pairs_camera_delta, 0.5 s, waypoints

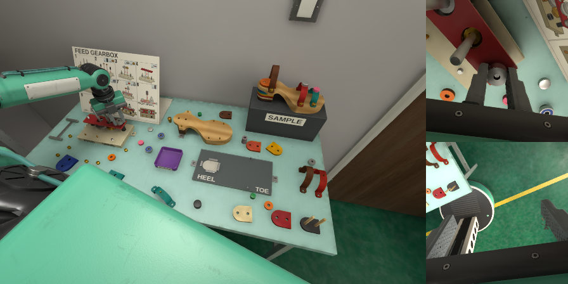R 569 -18 188, 0 62 79, 89 36 -28, 110. L -391 -89 805, 0 61 79, 85 -41 32, 23. Base. Head 27 52. Camera 659, 0 -61 -79

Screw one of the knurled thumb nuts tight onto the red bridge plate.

R: position x=+0 y=+0 z=+0 rotation rx=+0.1 ry=-0.1 rz=+0.1 | L: position x=+0 y=+1 z=+0 rotation rx=+0.0 ry=+39.0 rz=+50.1 grip=-10 | base forward=+0 left=+0 turn_left=+0.0 | head pan=-0.1 tilt=+0.0
